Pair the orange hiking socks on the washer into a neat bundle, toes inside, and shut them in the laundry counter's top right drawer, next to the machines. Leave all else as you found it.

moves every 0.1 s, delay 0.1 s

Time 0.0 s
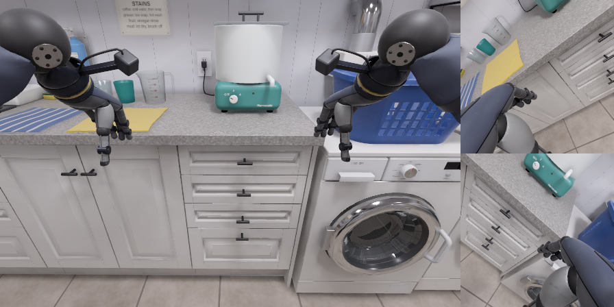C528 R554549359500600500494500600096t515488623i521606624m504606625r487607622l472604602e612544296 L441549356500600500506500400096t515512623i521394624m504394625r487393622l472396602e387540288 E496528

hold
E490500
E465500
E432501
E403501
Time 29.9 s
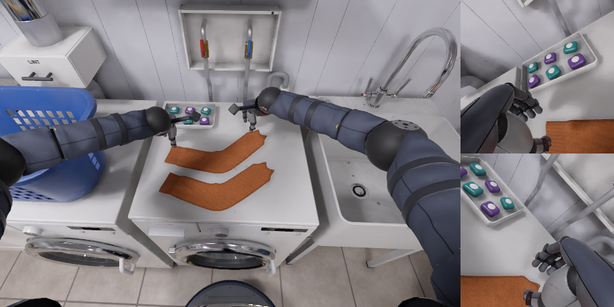C554 R518651396500600500475500597037t515521624i521573626m504573626r488573622l472576609e575580314 L449651379500600500525500403037t515479625i521427626m504427626r488427622l472425610e398578303 E500554

R501521497e495507498 L501521497
R501529497 L501528497
R501528499 L501529498
R501524498 L500524498
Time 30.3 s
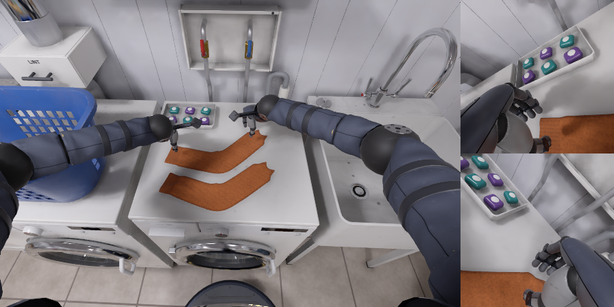C554 R518660395500600500475500597037t515521624i521573626m504573626r488573622l472576609e571584312 L449660378500600500525500403037t515479625i521427626m504427626r488427622l472425610e401583302 E500554

R500515499 L501516499
R500507499 L500507500
R500502500
hold
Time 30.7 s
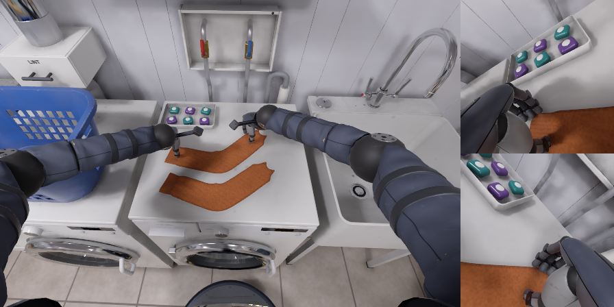C554 R518666395500600500475500597037t515521624i521573626m504573626r488573622l472576609e569587312 L450665378500600501525501403037t514479624i521427626m504427625r488427622l472425610e402585303 E500554

hold
R500503501 L500505499t501500500
R500505501m500501500 L500507499
hold
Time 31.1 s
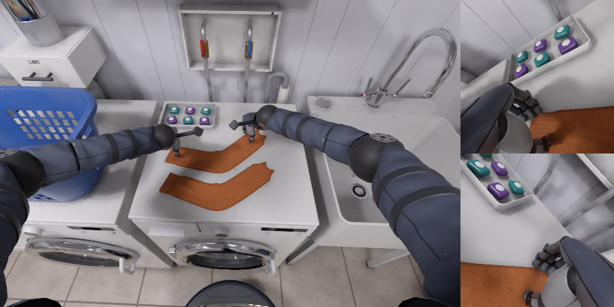C554 R518666395500600500475500597037t515520624i521573626m504572625r488573622l472576609e569587313 L450665379500600501525501403037t514479624i521427626m504427625r488427622l472425610e402585303 E500554

hold
Rm500501500
hold
Lt502501500
R500504501 L499505500
R500503501t501504500i500495499m500497500r500496500l500497500 L499504500t501496500i500505500m500504500r500505500l500503500
Ri500494499m500496500r500495500l500496500 L500503500m500505500l500504500
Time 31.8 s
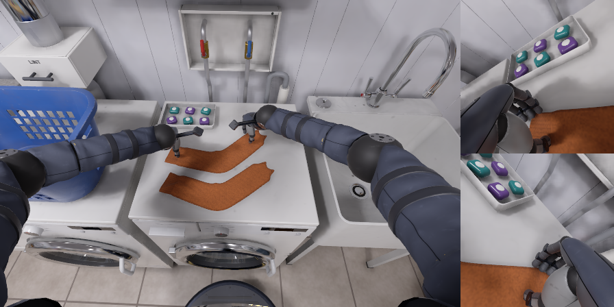C554 R518666395500600500475500597038t515521624i521573626m504573625r488573622l472576609e568587313 L449665379499600501525501403037t515479624i521427626m504427625r488427622l472425610e402585303 E500554

Ri500494500m500496500r500495500l500496500 Li500506500r500505500l500504500
Rt500504500m500496500r500495500l500495500 Lt500496500i500506500m500504500r500505500l500505500
Rt500504500i500496500m500496500r500495500l500495500 Lt500496500i500506500m500504500r500505500l500505500
Rt500504500i500495500m500496500r500495500l500495500 Lt500496500i500506499m500504500r500506500l500506500
